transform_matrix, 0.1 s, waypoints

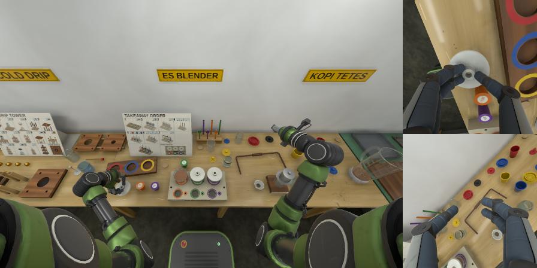R 522 -365 367, 64 -25 -73, -59 -77 -25, 42, tips 0 -30 146, 12 29 147, -12 29 147. L 389 439 75, 0 0 -100, 96 -29 0, 16, tips 0 17 145, 12 -17 147, -12 -16 146. Base. Head 0 52. Camera 108 1 896, 62 0 -78, 0 -100 0
right matrix: 0.497 -0.588 0.638 0.522 -0.591 -0.768 -0.248 -0.365 0.636 -0.254 -0.729 0.367; gripper: 0.042; thumb: 0.000 -0.030 0.146; index: 0.012 0.029 0.147; middle: -0.012 0.029 0.147
left matrix: 0.291 0.957 0.000 0.389 0.957 -0.291 -0.004 0.439 -0.004 0.001 -1.000 0.075; gripper: 0.016; thumb: 0.000 0.017 0.145; index: 0.012 -0.017 0.147; middle: -0.012 -0.016 0.146
base: 0.000 0.000 0.000
head: -0.001 0.901

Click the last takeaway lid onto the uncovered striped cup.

right matrix: 0.501 -0.589 0.634 0.521 -0.592 -0.768 -0.245 -0.366 0.631 -0.253 -0.733 0.367; gripper: 0.041
left matrix: 0.567 0.824 -0.004 0.418 0.824 -0.567 -0.004 0.319 -0.006 -0.001 -1.000 0.135; gripper: 0.001; thumb: 0.000 0.009 0.143; index: 0.012 -0.009 0.145; middle: -0.012 -0.011 0.144
head: 0.003 0.903
